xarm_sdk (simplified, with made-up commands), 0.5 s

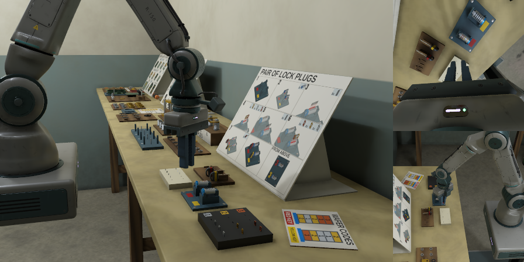R 421 -107 66, 0 1 -100, -78 -63 -1, 12. Camera 205 -948 331, 27 94 -22, 96 -27 0
arm.set_servo_cartesian([420.8, -106.5, 66.4, -179.7, 0.2, -50.9])
arm.set_gripper_position(96)

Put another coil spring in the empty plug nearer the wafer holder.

arm.set_servo_cartesian([403.6, -69.1, 64.1, -179.7, 0.1, -28.6])
